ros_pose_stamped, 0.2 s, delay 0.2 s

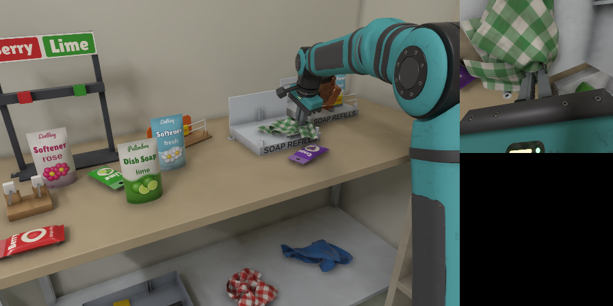R 846 -225 52, 34 -10 -94, 94 11 33, 7. Base. Camera -64 383 457, 84 -33 -43, -38 -93 -2
pose: {position: {x: 0.8456, y: -0.2250, z: 0.0518}, orientation: {x: 0.662, y: 0.728, z: 0.079, w: 0.160}}
gripper: {position: 0.0073}
base: {forward: 0.0000, left: 0.0000, turn_left: 0.000}

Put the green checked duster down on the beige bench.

pose: {position: {x: 0.8335, y: -0.2026, z: 0.1189}, orientation: {x: 0.663, y: 0.728, z: 0.081, w: 0.156}}
gripper: {position: 0.0003}
base: {forward: -0.0001, left: 0.0001, turn_left: 0.000}
